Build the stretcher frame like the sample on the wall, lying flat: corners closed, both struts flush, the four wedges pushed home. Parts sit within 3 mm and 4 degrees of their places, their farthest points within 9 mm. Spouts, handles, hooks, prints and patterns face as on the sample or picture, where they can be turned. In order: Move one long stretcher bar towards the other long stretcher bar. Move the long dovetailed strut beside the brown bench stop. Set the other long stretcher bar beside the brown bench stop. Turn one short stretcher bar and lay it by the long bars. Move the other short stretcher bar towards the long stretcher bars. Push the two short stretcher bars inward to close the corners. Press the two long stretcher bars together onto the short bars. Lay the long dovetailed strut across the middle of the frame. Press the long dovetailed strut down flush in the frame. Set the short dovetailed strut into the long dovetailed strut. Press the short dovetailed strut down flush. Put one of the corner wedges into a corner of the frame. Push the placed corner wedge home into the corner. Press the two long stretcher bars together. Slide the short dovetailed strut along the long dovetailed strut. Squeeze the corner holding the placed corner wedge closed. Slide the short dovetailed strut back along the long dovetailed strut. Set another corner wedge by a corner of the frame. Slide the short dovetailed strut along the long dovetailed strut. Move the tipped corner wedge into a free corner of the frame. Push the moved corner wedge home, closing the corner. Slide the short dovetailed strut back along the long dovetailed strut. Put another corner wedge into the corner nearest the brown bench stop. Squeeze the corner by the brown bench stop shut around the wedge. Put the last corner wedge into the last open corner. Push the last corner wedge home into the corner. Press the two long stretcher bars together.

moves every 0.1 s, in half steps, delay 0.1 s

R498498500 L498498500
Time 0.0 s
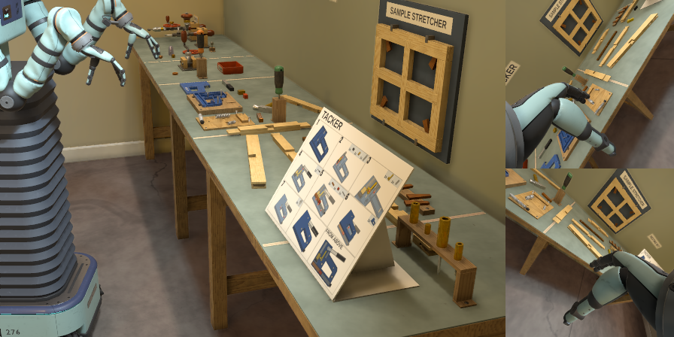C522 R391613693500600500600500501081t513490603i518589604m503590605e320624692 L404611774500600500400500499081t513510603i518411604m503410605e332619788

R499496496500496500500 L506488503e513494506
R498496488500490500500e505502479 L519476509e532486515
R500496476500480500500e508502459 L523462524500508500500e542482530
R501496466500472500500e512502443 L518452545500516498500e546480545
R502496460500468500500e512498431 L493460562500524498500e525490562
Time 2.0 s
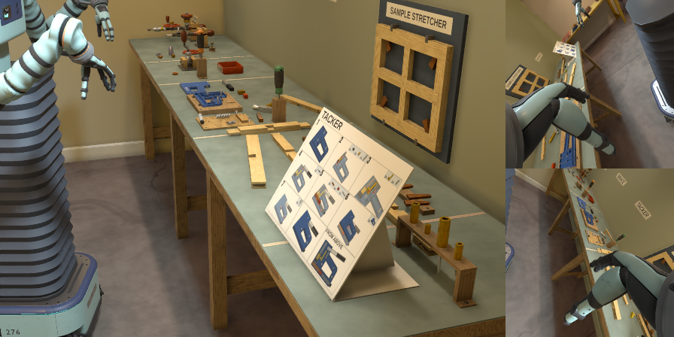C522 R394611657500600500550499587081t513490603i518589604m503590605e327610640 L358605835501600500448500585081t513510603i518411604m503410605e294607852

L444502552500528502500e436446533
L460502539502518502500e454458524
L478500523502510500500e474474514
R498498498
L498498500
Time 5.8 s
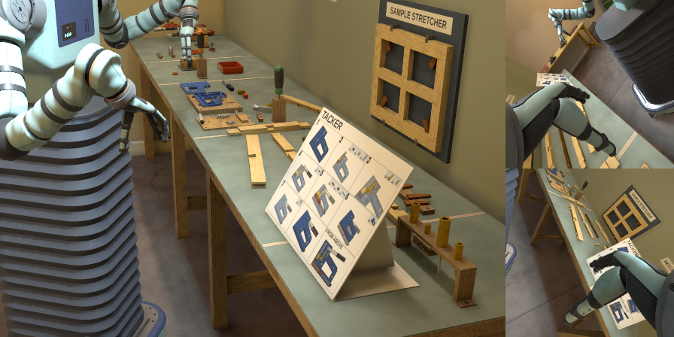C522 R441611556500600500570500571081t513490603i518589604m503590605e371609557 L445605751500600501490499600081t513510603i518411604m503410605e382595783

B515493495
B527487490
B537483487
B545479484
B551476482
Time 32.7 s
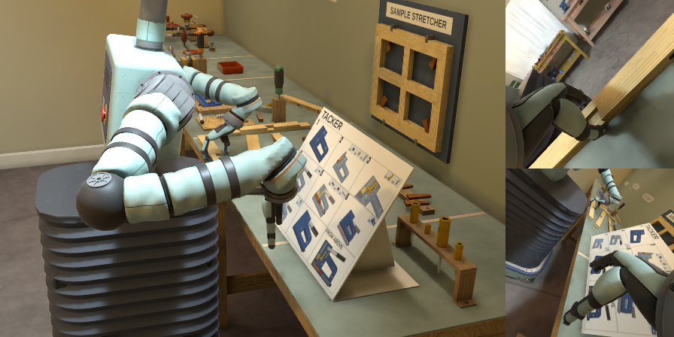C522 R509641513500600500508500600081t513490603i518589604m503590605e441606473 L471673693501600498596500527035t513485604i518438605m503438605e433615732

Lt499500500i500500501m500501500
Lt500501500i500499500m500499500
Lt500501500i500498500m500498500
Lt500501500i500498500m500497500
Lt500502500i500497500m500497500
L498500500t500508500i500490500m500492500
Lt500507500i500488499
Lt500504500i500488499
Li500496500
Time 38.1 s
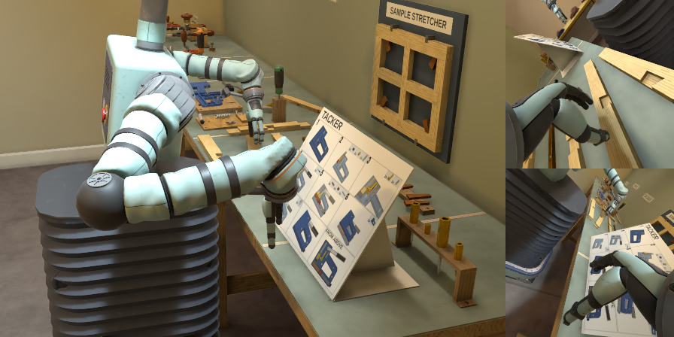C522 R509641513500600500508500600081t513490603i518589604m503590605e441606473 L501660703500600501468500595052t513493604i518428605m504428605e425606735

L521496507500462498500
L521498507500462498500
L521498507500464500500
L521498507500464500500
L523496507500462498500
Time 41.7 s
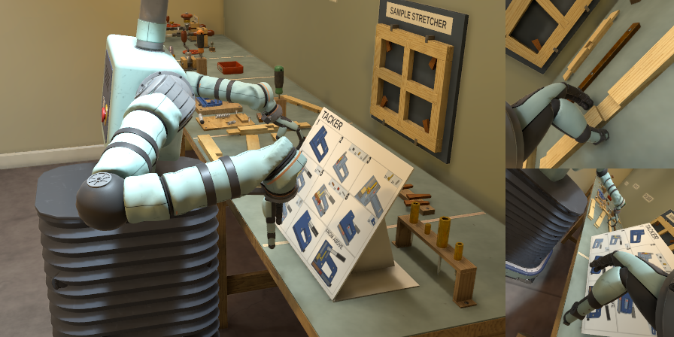C522 R509641513500600500508500600081t513490603i518589604m503590605e441606473 L528673713500600500403500475049t513492604i518430605m504430605e435621730

Lt500495500i500505500m500505500
Lt500496500i500505500m500505500
Lt500496500m500505500
Lt500496500i500504500m500505500
Lt499496500i500504500m500505500
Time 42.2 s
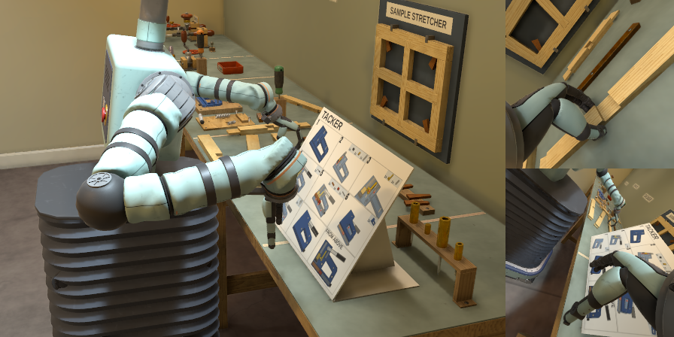C522 R509641513500600500508500600081t513490603i518589604m503590605e441606473 L528672713500600500403500475034t513485604i518438605m504438605e435621730

Lt499496500i500504500m500505500
Lt500501500i500504500m499500500
Lt501490498i500505499m500503499
Lt502478494i500511497m500507497
Lt503469489i499516494m500510496
Li499517494
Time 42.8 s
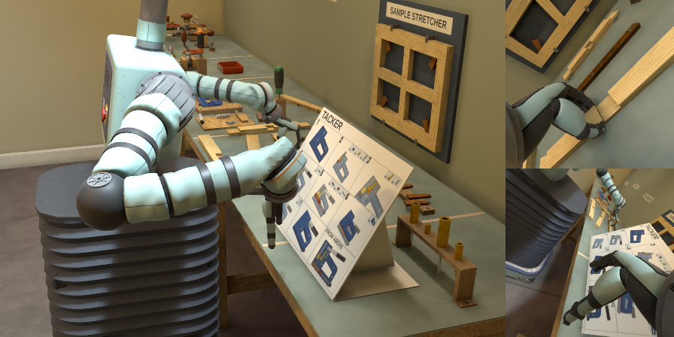C522 R509641513500600500508500600081t513490603i518589604m503590605e441606473 L528672713500600500403500475028t513483604i518442605m503441605e435621730

Lt503471490i499518494m500511496
hold
Lt502471490
hold
hold
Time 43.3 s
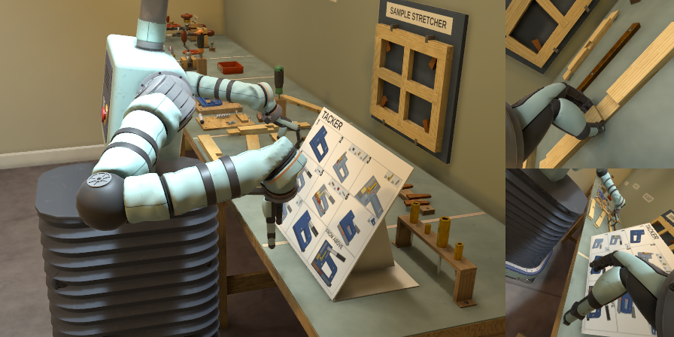C522 R509641513500600500508500600081t513490603i518589604m503590605e441606473 L528673713500600500403500475026t513481604i516442605m503442605e435621730

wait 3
L498496500
L498486500
L498474500
L498458500
L500446500
L500448500
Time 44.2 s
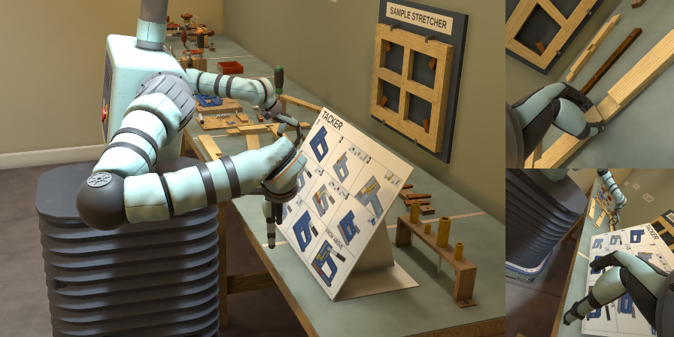C522 R509641513500600500508500600081t513490603i518589604m503590605e441606473 L528668713500600500403500475026t513481604i516442605m503442605e435618731

L498460500
L498476500t501471490i501519494
hold
hold
hold
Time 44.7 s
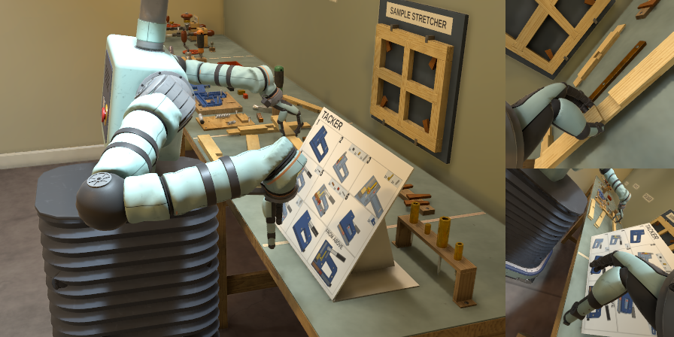C522 R509641513500600500508500600081t513490603i518589604m503590605e441606473 L528659713500600500403500475026t512481604i518443605m503442605e436613733

L515498508498502500500
L534500515
L557504525498500500500
L574506533496500497500
L584506535494502497500
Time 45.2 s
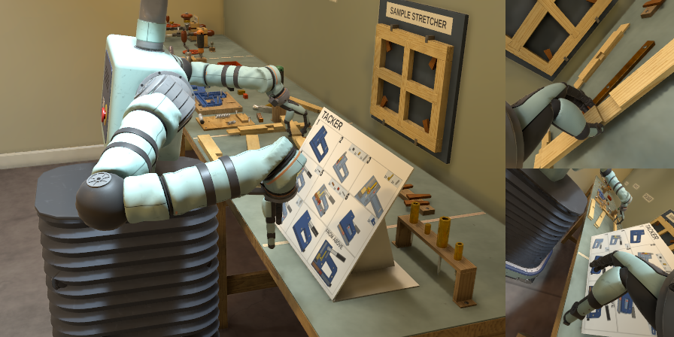C522 R509641513500600500508500600081t513490603i518589604m503590605e441606473 L536660716500600499403499475026t511481604i518443605m503442605e442615731

L586506537496502497500
L584504537496500497500
L578504534496500497500
L559502525
L538500516499500496500t504470489
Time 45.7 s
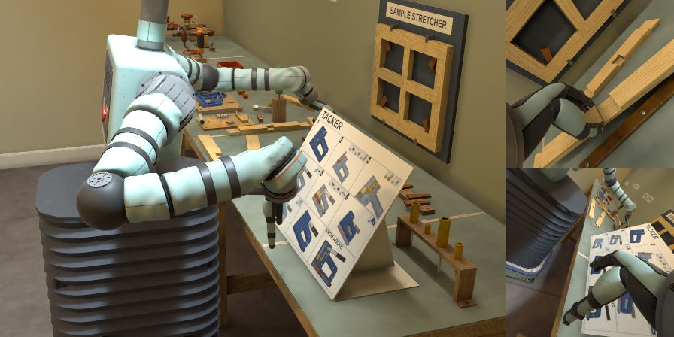C522 R509641513500600500508500600081t513490603i518589604m503590605e441606473 L559663725500600493403499477026t511481604i518443605m503442605e462618723

L517498509
hold
hold
hold
L498496500
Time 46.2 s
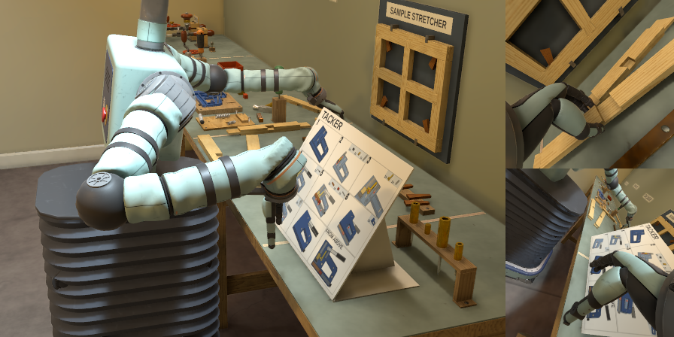C522 R509641513500600500508500600081t513490603i518589604m503590605e440606473 L564664727502600493403500477026t512481604i518443605m503442605e467618720

hold
hold
L498494502
hold
hold
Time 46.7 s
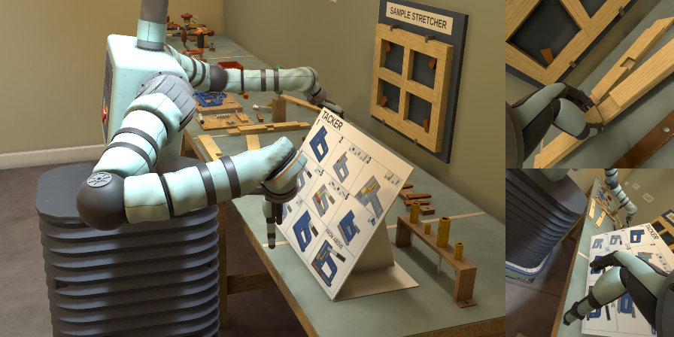C522 R509641513500600500508500600081t513490603i518589604m503590605e440606473 L564663727502600493403500477026t512481604i518443605m503442605e467618721

hold
L498510500500496502500
L498522500498492502500t505470489m501511497
L498528498498492502500
L498530500
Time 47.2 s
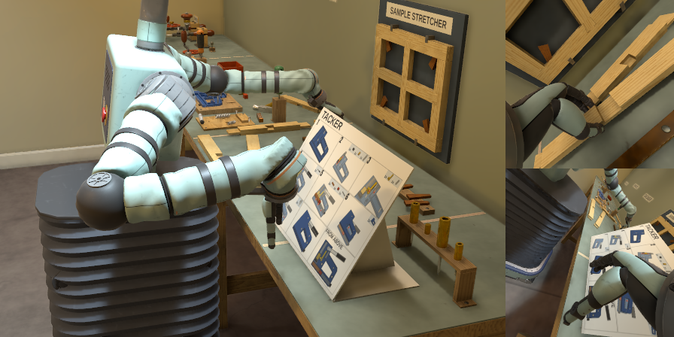C522 R509641513500600500508500600081t513490603i518589604m503590605e440606473 L564665727501600493403499475026t512481604i518443605m503442605e468619720

L498524500500498500500
L498516500
L498506500
L496500499
hold
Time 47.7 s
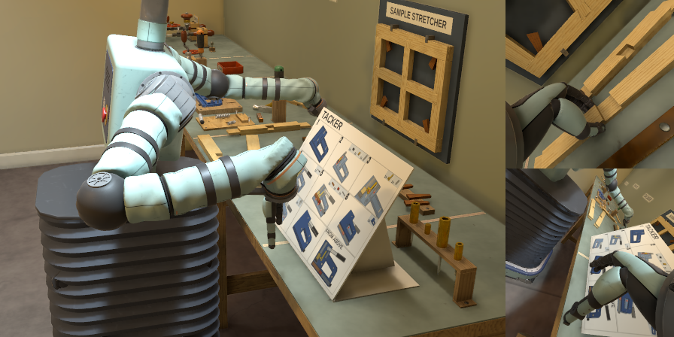C522 R509641513500600500508500600081t513490603i518589604m503590605e440606473 L564672727501600492404498472026t513481604i519443605m504442606e468621718

hold
Lt502477493i498514495m500508497
Lt501492498i499505499m500503499
Lt500501500i501500500m500499500
Lt500501500i501499500
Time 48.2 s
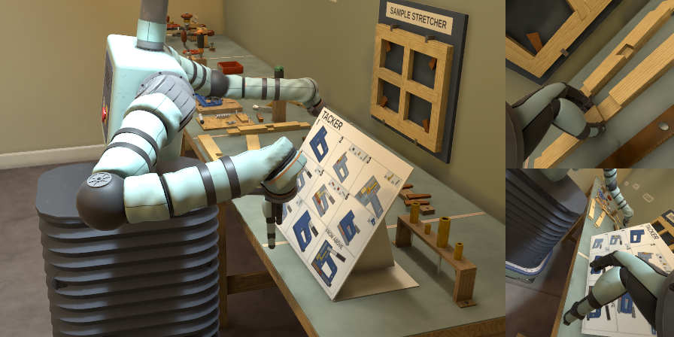C522 R509641513500600500508500600081t513490603i518589604m503590605e441606473 L564673727501600492404498472028t513482604i518442605m504442605e468622718

Lt500501500i501498500m500498500
Lt500501500i500497500m500497500
Lt500505500i500494500m500494500
Lt500508500i500491500m500491500
Lt500506500i499493500
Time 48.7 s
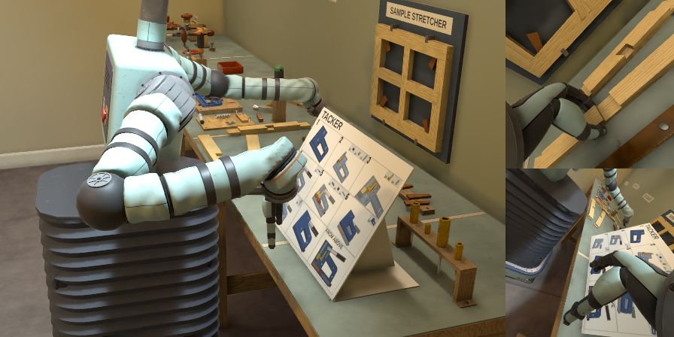C522 R509641513500600500508500600081t513490603i518589604m503590605e441606473 L564673727501600492404498472037t513486605i519437605m504437606e468622718

Lt499503500
hold
Lt500499500
Lt500499500
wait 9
L498494500
L498484500
L498470502
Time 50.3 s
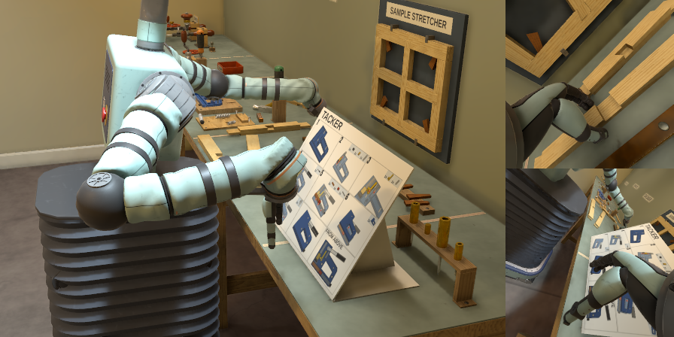C522 R509641513500600500508500600081t513490603i518589604m503590605e441606473 L564672727501600492404498472046t513490605i518432605m504431606e468621718

L498454502
L498446500
L498450500
L498462500
L498478500
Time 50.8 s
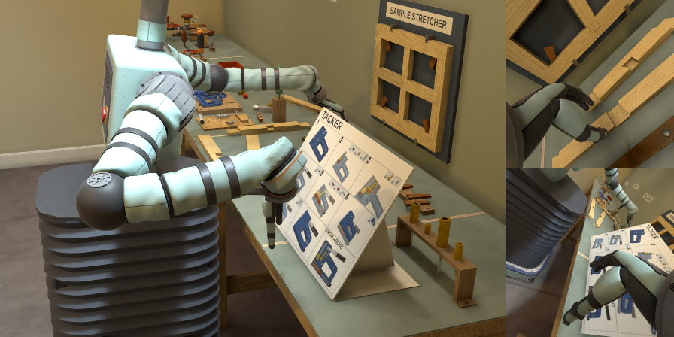C522 R509641513500600500508500600081t513490603i518589604m503590605e440606473 L564661727501600492404499472046t513490605i518432605m504431606e468617721

hold
hold
hold
B496498500
B486493501
